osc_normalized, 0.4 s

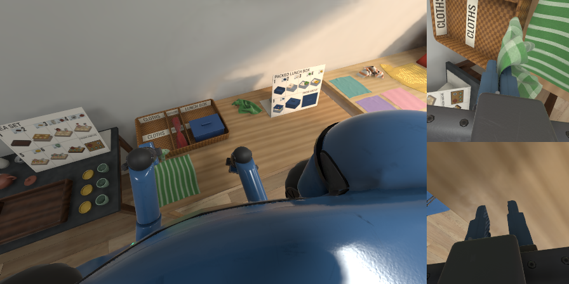R 329 -221 857, 18 0 -98, 85 -50 15, 27. L 485 129 993, 57 0 -82, -82 0 -57, 6. Base. Camera 94 -24 1597, 49 -18 -85, -35 -94 0

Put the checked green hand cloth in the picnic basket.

[0.021, 0.085, 0.017, 0.140, -0.022, 0.083, 0.32, 0.000, 0.000, 0.000, 0.000, 0.000, 0.000, 1.00, 0.000, 0.000, 0.000]
